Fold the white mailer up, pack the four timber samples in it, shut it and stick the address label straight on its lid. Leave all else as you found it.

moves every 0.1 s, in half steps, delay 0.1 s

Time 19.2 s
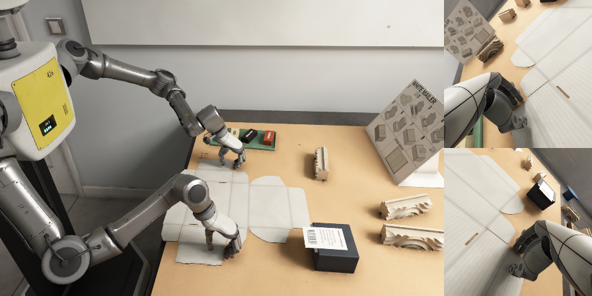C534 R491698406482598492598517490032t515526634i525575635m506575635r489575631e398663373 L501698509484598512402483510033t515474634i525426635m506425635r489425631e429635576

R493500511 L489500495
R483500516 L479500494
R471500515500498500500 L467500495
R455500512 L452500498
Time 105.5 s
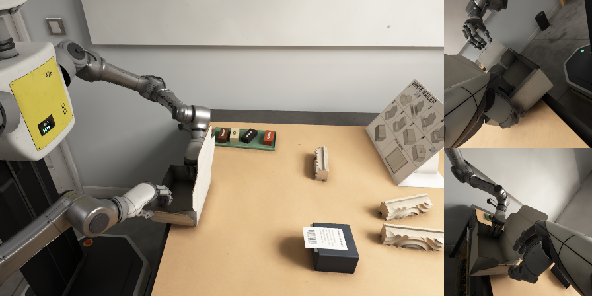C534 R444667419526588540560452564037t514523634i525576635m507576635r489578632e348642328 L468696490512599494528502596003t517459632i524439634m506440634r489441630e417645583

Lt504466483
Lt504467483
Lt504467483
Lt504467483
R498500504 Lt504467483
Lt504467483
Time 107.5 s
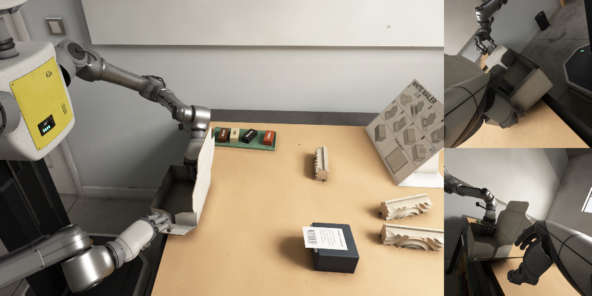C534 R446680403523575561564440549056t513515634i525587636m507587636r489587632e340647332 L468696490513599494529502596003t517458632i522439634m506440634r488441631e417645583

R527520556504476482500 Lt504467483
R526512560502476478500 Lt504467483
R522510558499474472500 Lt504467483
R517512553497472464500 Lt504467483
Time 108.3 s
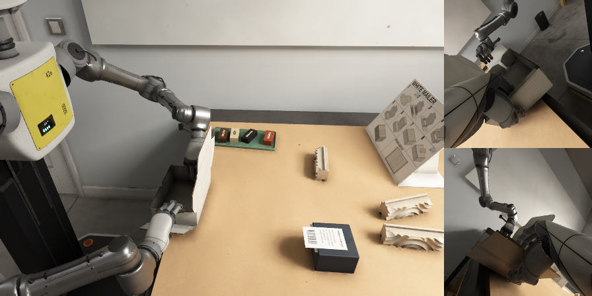C534 R456686425527564572510424564056t513515634i525587636m507587636r489587632e361667353 L468696490512599494529502596003t517458632i522438634m506440634r488441631e417645583

R511486553485488487500e544490500 Lt504467483
R508488545485494493500 Lt504467483
R505492534490498497500 Lt504467483
Lt504467483
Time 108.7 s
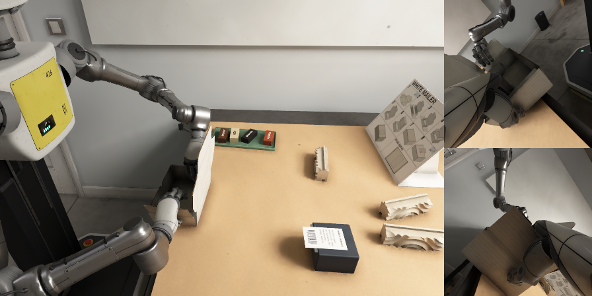C534 R458684435527569567498430572059t512512634i525587636m507587636r489587632e368665352 L468696490512599494529502596003t517458632i522438634m506440634r488441631e417645583

Rt501504500 Lt504467483
Rt501505500 Lt504467483
Rt501506500 Lt504467483
R501502506492502501500t500501500i500497500m500496500r500496500 Lt504467483
R501506510476506504500i500495500m500495500r500495500 Lt504467483
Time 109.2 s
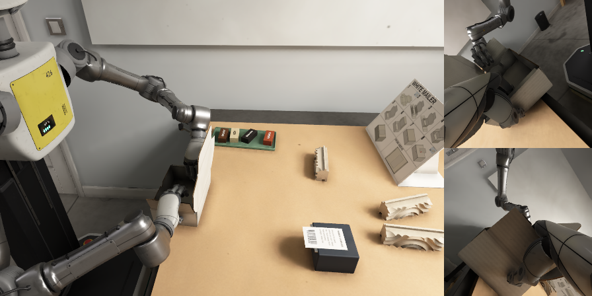C534 R458684436527570566499432573058t512512634i525587636m507586636r489587632e368665352 L468696490512599494529502596003t517458632i522438634m506440634r488441631e417645583

R501510514465508507500t500505500i500498500m500499500r500495500 Lt504467483
R499516514458508506500t501509499i500498499m500500499r500497500 Lt504467483
R499520512458508506500t501511499i500496499m500498499r500499500 Lt504467483
R499528510458510506500t501510499i500495499m500496499r500501500 Lt504467483
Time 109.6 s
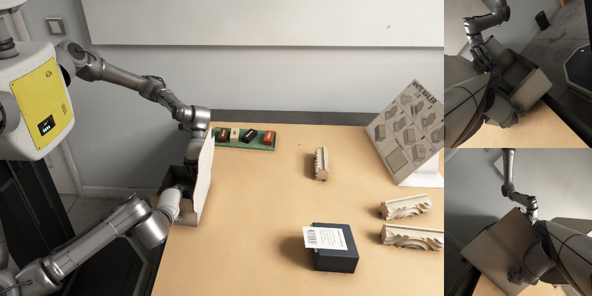C534 R459685437526586544505453588048t513518634i525582635m507583635r489581632e375657347 L468696490513599494529502596003t517458632i522438634m506440634r488441631e417645583

R497536512460510506500t500501500i500500501m500500501r500500499 Lt504467483
R497546512460508506500t500505499i500499500m500500501r500496500 Lt504467483
R497548508470506503500t500499501i500502501r500501500 Lt504467483
R499532506488504497500t501507500i500501500r500501500 Lt504467483
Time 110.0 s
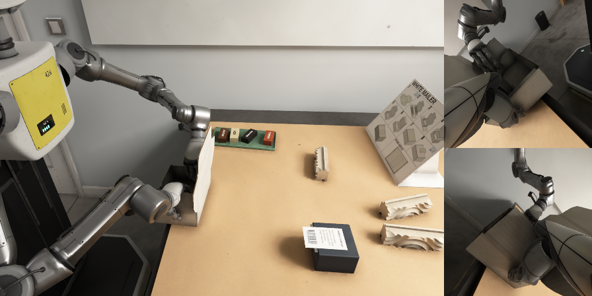C534 R459690438521596516514481597053t512511634i525580635m507582636r489580631e382657350 L468696490513599494529502596003t517458632i522438634m506440634r488441631e417645583

Rt502512500 Lt504467483
Rt502514500 Lt504467483
R496510504t503516500 Lt504467483
Rt503518500 Lt504467483
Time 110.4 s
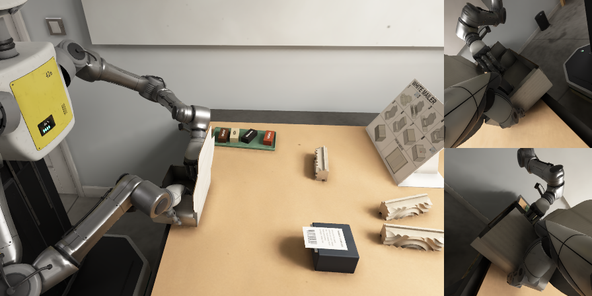C534 R459691438522597513515484598054t512511634i525581635m507581636r489582631e381657350 L468696490512599494529502596003t517458632i522438634m506440634r488441631e417645583

Rt503517499 Lt504467483
Rt502514499i500502500m500502500r500502500 Lt504467483
R496498500512496497500t503515499 Lt504467483
R497482494528492493500t503516498 Lt504467483
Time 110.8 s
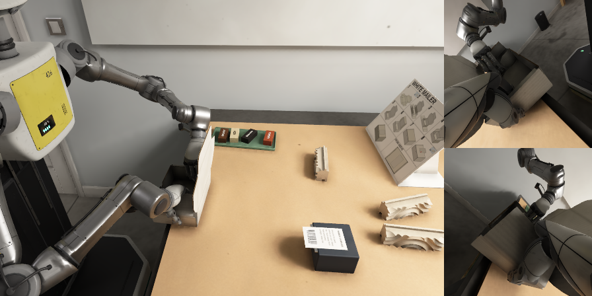C534 R459692438523596513515483597053t512514635i525582635m507582636r489583631e380657349 L468696490512599494529502596003t517458632i522438634m506440634r488441631e417645583

R497470486539490492500t503517498e467490473 Lt504467483
R498462482543488490500t503519498e466492475 Lt504467483
R496458478545488490500t503519497e466496483 Lt504467483r501504499
R496452474549488489500t503516498 Lt504466483
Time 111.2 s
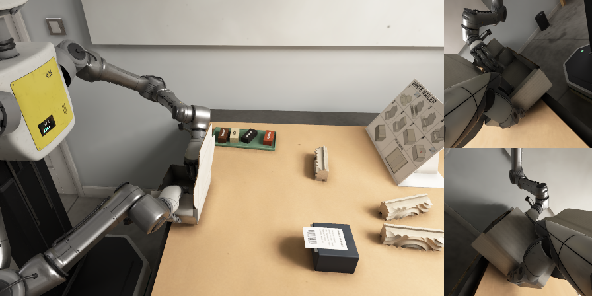C534 R458685435525589539507458590054t512514635i525583635m507583636r489583631e373655344 L468696490512599494528502596003t517459632i522439633m506440634r488442630e416645583

R495450468549490489500t501512499i500497500m500498500r500497500 Lt504466483
R493450465545492490500t501513498i500494499m500496499r500494500 Lt504465482r500503499
R490452459535494493500t501511498 Lt504465482
R488454453524498498500t500506499i500496500m500496499 Lt504465482
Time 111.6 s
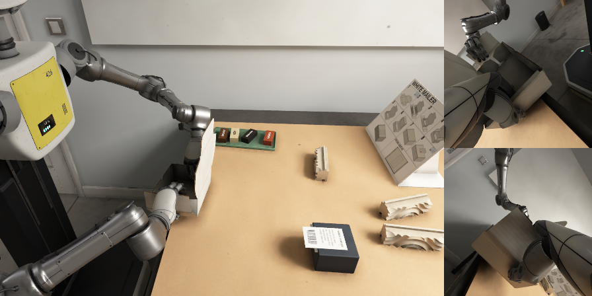C534 R457674430527570566499431573041t514523634i525579635m507580635r489579631e366658345 L468696490512599494528502596003t517460633i522440633m506441634r489443630e416645583

R487464445513502505500t499496501i500503501m500501501 Lt504465482r500503499
R486478439505506510500t499492501i500506501m500504501r500506500 Lt504466482
R490490437501510512500 Lt504466483
R492500436497512514500 Lt504466483
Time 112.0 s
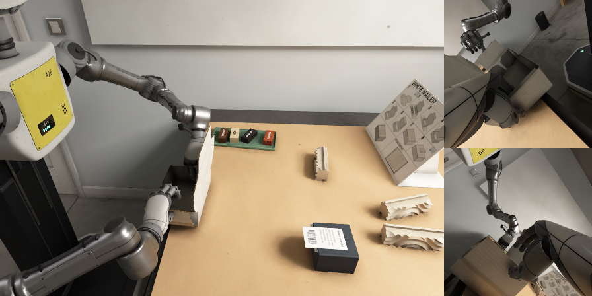C534 R454668417526566571504426567046t514520634i525582635m507582636r489581631e359655340 L468696490512599494529502596003t517458632i522439633m506440634r489442631e417645583

R492504440496510516500t500499500e479468468 Lt504467483
R493504446493510515500 Lt504467483
R497504466495506509500 Lt504467483
R497502488498502504500 Lt504467483
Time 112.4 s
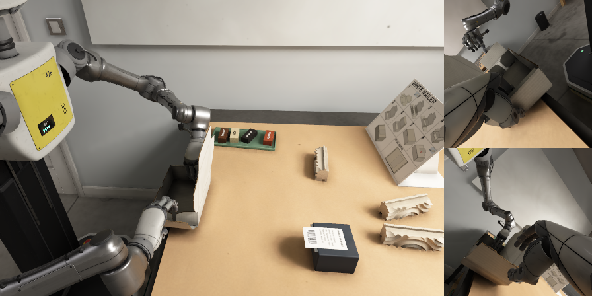C534 R453669405525571566517430569049t513518634i525583635m507583636r489584631e355650334 L468696490512599494529502596003t517458632i522439633m506440634r489442631e417645583

Lt504467483
R500498502 Lt504467483
Lt504467483
Lt504467483
R498504496500498498500 Lt504467483
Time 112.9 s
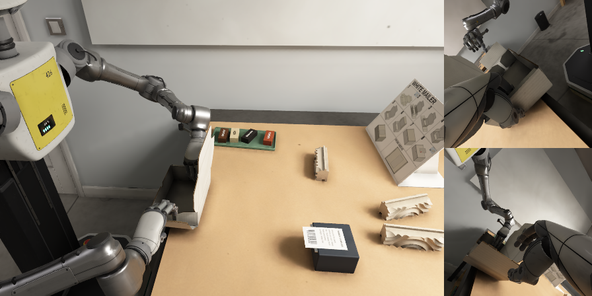C534 R453669404524571566518430569049t513518634i525583635m507583636r489584631e355650334 L468696490512599494529502596003t517458632i522439633m506440634r489442631e417645583

R498518482501494492500 Lt504467483
R497534472503492488500 Lt504467483
R499550472503490486500 Lt504467483
R500558480501488488500 Lt504467483
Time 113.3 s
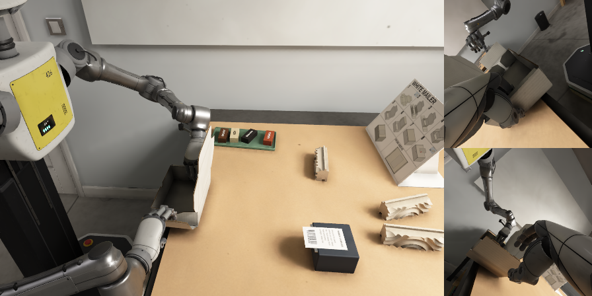C534 R452674400526568568510428569049t513518634i525583635m507583636r489584631e355654338 L468696490512599494529502596003t517458632i522439633m506440634r489442631e417645583

R503562492501490490500 Lt504467483
R505558508501492492500 Lt504467483
R507542528501494494500e522520524 Lt504467483
R508522543502496496500 Lt504467483
